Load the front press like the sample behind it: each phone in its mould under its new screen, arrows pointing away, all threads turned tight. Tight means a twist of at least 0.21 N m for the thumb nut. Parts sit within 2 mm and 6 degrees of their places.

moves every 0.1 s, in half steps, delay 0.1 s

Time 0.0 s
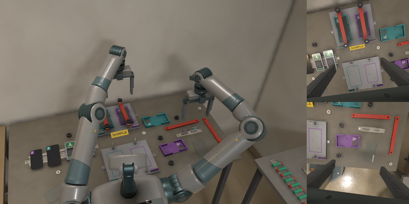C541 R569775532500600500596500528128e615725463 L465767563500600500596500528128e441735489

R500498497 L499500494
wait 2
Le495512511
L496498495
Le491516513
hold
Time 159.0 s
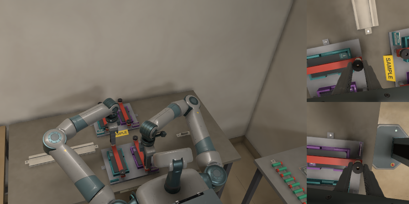C541 R506829493500600499528499404030e563775554 L457829533500600500472501596029e400763469

R498508499 L501508498
R500510497 L501510498
R501512498 L501512498
R501512498 L501512498502500501500
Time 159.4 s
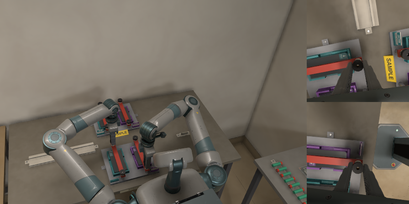C541 R506830493500600500528500404030e563775554 L457830533500600499472501596029e400763470

R501512498 L501512498
R501512498 L501512498
R501512498
L501504498
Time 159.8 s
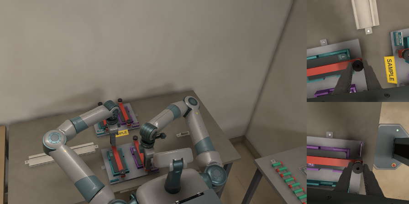C541 R506832493500600500528500404030e563776554 L457833533500600500472500596029e400764470

hold
hold
R501500498500546500500e511480498 L502500497500546500500
R501500498500590500500 L502500497500590500500
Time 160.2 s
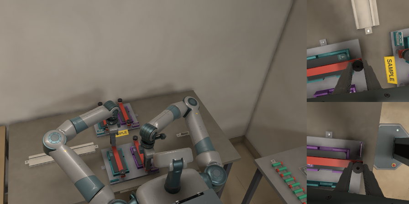C541 R506833493500600500527500404029e563777554 L457833533500600500473500596029e399765470

R501500498500626500500 L502500497500626500500
R501500498500636500500 L501500498499638502500e496530509
R501500498500640500500 L501500498499642502500
R501500498500642500500 L501500498500642500500
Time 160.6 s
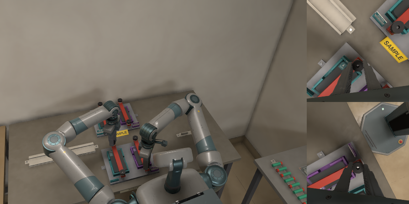C541 R506833494500600500460500408029e565771553 L457833533500600500539500592029e399768471

R502500497500642500500e516446484 L501500498500642500500e499528509
R502500497500642500500 L501500498500644500500
R501500496500642500500 L501500498500644500500
R501500496500642500500 L501500498500644500500e500528510
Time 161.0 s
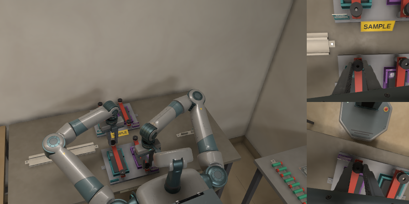C541 R506833494500600500406500466029e568762551 L456833533500600500594500535029e398773472

R501500496500642500500e511446478 L501500498500642500500
R501500496500642500500 L501500498500642500500
R501500496500644500500 L501500498500644500500
R498500496500644500500e508444471 L501500498500644500500e501522508
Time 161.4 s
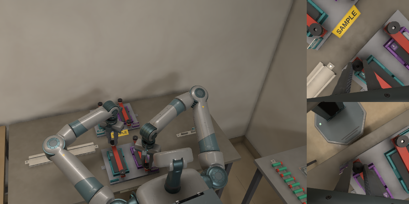C541 R506833494500600500411500545029e570752547 L456833533500600500590500456029e397777472

R498500496500642500500 L504500498500644500500
R498500496500642500500e504442466 L504500498502644501500
R498500496500642500500 L504500498500644500500
R498500496500642500500e503440461 L504500498500644500500
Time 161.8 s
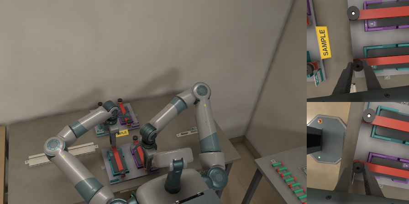C541 R506833494500600500471500596029e571743542 L456833533500600500530500404029e397780473

R497500498500642500500 L502500497500644500500
R497500498500642500500e501440454 L502500497500644500500e501518506
R497500498500642500500 L502500497500644500500
R498500499500642500500e498438444 L502500497500644500500
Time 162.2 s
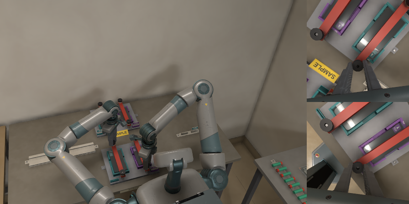C541 R506833493501600500550500587029e572732535 L456833533500600500451500413029e398783475

R498500499500642500500 L502500497500644500500
R498500499500642500500e491434433 L502500497500644500500e502516504
R498500499502642501500 L502500497500644500500e498490496
R498500499502644501500 L502500497500644500500
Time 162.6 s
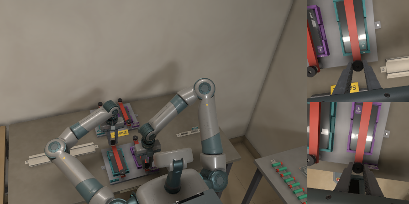C541 R506833493500600499597500523029e571722525 L456833533500600500403500476029e398786475

R500500500502644501500 L502500497500642500500e498492496
R500500500502642501500 L502500497498636499500
R500500500503642500500 L502500497498598499500
R500500500501634498500e465450407
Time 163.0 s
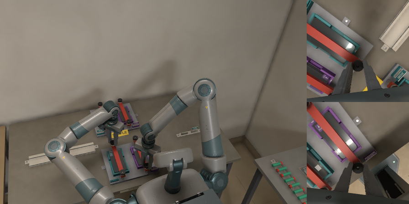C541 R506833493500600499583500445029e569711511 L456833533500600500414500552029e398784475

R500500500501598498500 L501500496500522500500
hold
hold
hold
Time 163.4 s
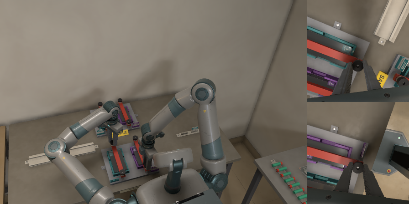C541 R506833493500600499545500411029e565704499 L457833533500600500424499564029e398785475

hold
hold
L501498498500500500500
hold
hold
R501500498500500500500
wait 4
R501500498500488500511 L502500497498488499511
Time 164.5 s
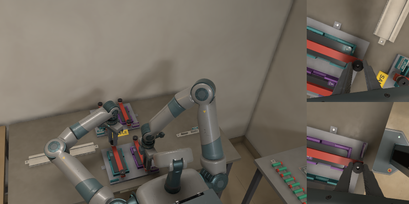C541 R506833493500600500544500410029e565704498 L457833533500600501424499565029e398785475

R501500498500470500500 L501500496498470499500
R501500498500434500500 L502500497498432499500
R503498500500398500500 L501500498500398500500
R503498500500372500500e523552592 L503498500500372500500e500486497
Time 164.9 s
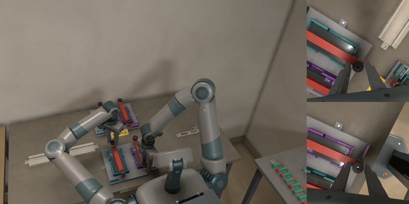C541 R506833493500600500563500422040e565705501 L456833533500600500411500545040e398785475

R503500500500362500500 L503498500500360500500
R501500498500358500500 L501498498500356500500
R501500498500358500500e517570590 L501498498500356500500e501482496
R500498500499358502500 L501498498500356500500
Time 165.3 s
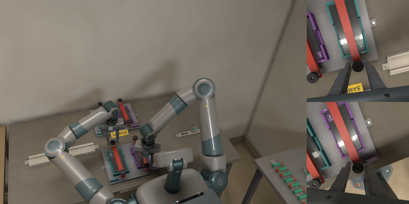C541 R506834493500600500599500490040e569714516 L456834533500600500405500469040e398783474

R502498501500358500500e510570576 L501498498500356500500
R503498500500356500500 L501498498500354500500
R501500498500356500500e502568563 L501498498500354500500e502478497
R501500498500356500500 L501498498500354500500
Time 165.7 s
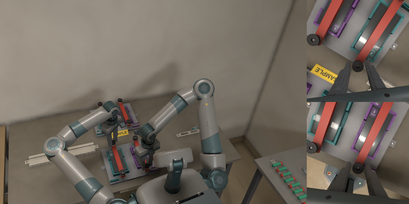C541 R506833493500600500575500566040e571726529 L457833533500600500459500409040e397779473

R501500498500358500500 L501498498500356500500
R501498498500358500500e499566550 L501498498500356500500e504478498
R501500498500356500500 L501498498500356500500
R501500498500356500500e496562541 L501498498500354500500
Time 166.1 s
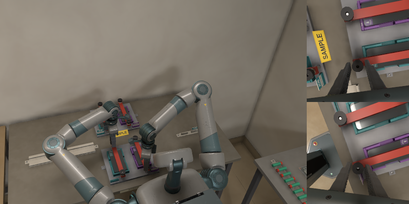C541 R506833493500600500503500600040e571737538 L456834533500600500539500408040e398776472

R501500498500356500500 L501498498500354500500
R501498498500356500500 L501498498500354500500e505476496
R501498498500356500500e493562534 L503498500500356500500
R503498500500358500500 L501496498500356500500
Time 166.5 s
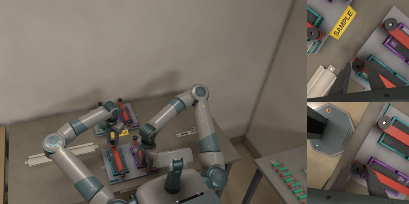C541 R506833493501600500428500570040e570747545 L456834533500600500594500467040e398772471

R503500500500358500500e493558527 L501498498500356500500
R501500498500356500500 L501498498500354500500
R501500498500356500500 L502498497500354500500e508472496
R501498498499356502500 L501498498500354500500
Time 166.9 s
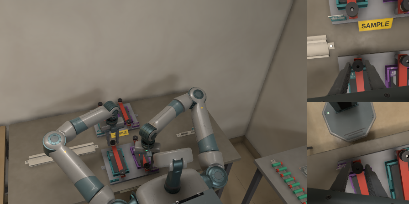C541 R506833493500600500400501495040e568757549 L456834533500600500588500547040e399767471

R501498498499356502500e492556519 L501498498500356500500
R501500498500356500500 L503498500501356498500
R501500498500356500500 L501498498500364500500e511470495
R501500498500356500500 L501498498500400500500
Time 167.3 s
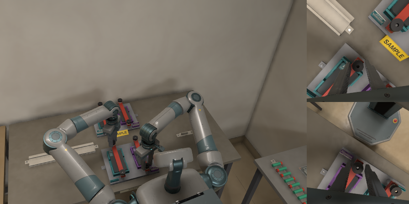C541 R506833493500600500436500423040e566766552 L457834533500600500525500597040e400762470

R501498498500356500500
R501498498500356500500e485556511
R501498498500364500500
R501500498500402500500
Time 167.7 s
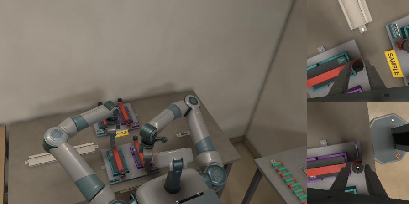C541 R506833493500600500513500401040e563775554 L456834533500600499491501600040e401759469

R501500498 L502498497502500501500
hold
hold
hold
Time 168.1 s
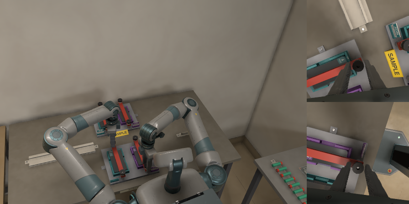C541 R506834493500600500544500410040e562780555 L457834533500600500491500600040e401759469

hold
R501498498500512500460 L500498500500512500460
R501498498500528500500 L500498500500528500500
R501498498500566500500 L502498497500566500500
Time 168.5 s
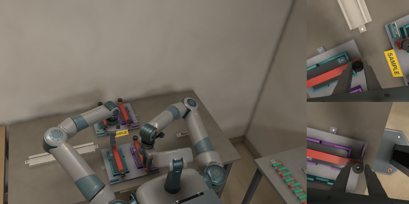C541 R506834493500600500541500409029e562779555 L457834533500600500495500600029e401759469

R501498498502602501500e518460495 L502498497500602500500
R501498498502626501500 L501498498500630500500
R501498498500638500500 L501498498500640500500e493534510
R501498498500640500500 L501498498500644500500
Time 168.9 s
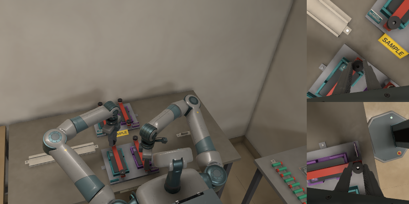C541 R506834493500600500486500401029e564774554 L457834533500600500549500587029e400763469

R501498498500642500500 L501498498500644500500
R501498498500642500500e515448486 L501498498500644500500e497528508
R502498497500642500500 L501498498500644500500
R501498496500642500500 L501498498500646500500
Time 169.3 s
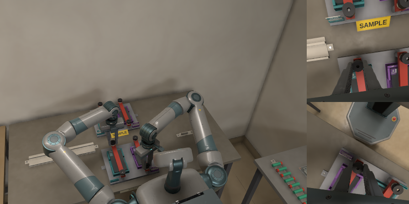C541 R506834494500600500419500442029e567766552 L456834533500600500597500523029e399768470

R501498496500644500500e512444479 L501498498500646500500
R501498496500644500500 L501498498500646500500
R501498496501644498500 L501498498500644500500e500526510
R500498497500642500500 L502498497500644500500
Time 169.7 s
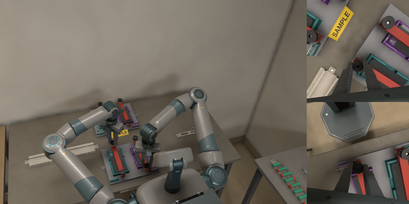C541 R506834494500600500402500520029e569756549 L456834533501600500582500443029e398773471

R500498497500642500500e507446473 L502498497502646501500e501520508
R500498497500642500500 L504498498502646501500
R498498496500642500500e506442467 L504498498500646500500
R498498496500642500500 L502498497500646500500
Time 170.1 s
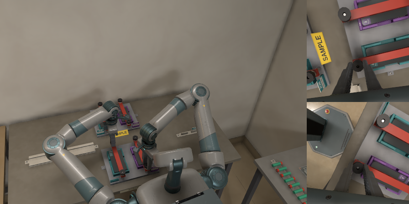C541 R506834494500600500447500585029e571747545 L456834533500600500514500401029e398776472

R498498496500642500500e502442462 L502498497500646500500e501520506
R497498498500644500500 L502498497500646500500
R497498498500644500500e501440457 L502498497500644500500
R498498499500642500500 L502498497501644498500
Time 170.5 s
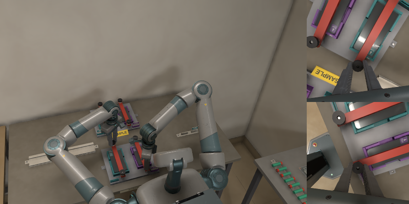C541 R506834493500600500526500597029e571737538 L456834533500600499436499423029e398779474

R498498499500642500500e498438447 L502498497501646498500e501520506
R498498499500642500500 L502498497501646498500
R498500499500644500500e493436437 L502498497500646500500
R498500499500642500500 L502498497500646500500
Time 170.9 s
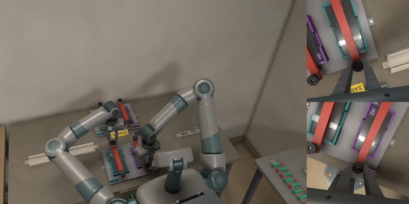C541 R506834493500600500588500548029e571726530 L456834533500600500400500495029e398783474

R498500499500642500500e487436425 L502498497498638499500e500516503
R498500499500642500500 L502498497498598499500
R500500500500644500500 L502498497498554499500
R500500500500644500500e471442409
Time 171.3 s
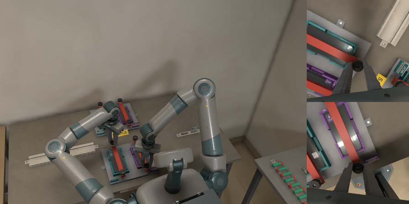C541 R506834493500600499595500469029e570715517 L456834533499600500420499560029e398785475

R500500500500636500500
R500498500503596500500
R500498500503554500500
hold
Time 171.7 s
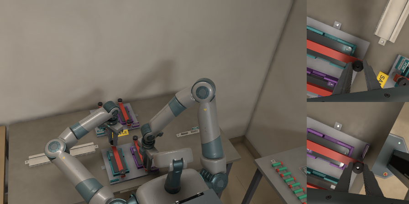C541 R506834493500600499553500415029e566706503 L456834533500600500423500564029e398785475

hold
hold
hold
R501498498500486500511 L502498497500488500511
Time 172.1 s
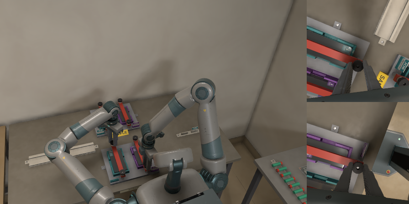C541 R506834493500600500548500412029e565705501 L456834533500600500423500564029e398785475

R501498498500468500500 L502498497500472500500
R501498498500432500500 L501498498500434500500
R501500498500398500500 L501498498498398499500
R503500500502372501500e518556589 L501500498500372500500e498488496
